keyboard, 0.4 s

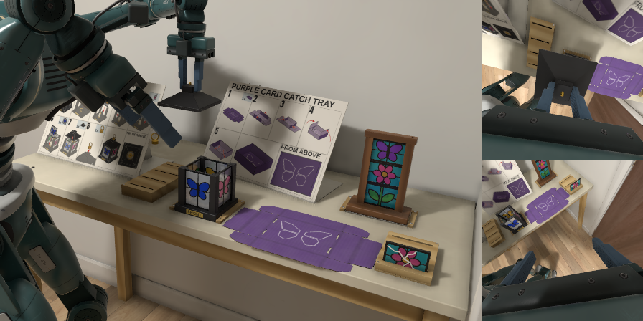R -121 186 631, 50 77 40, 62 1 -79, 110. L -117 234 1163, 0 100 0, 91 1 -42, 31. Base. Camera 1352, 2 35 94, 100 -5 0

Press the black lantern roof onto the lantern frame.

L> a15 f70 s38 e1 x31
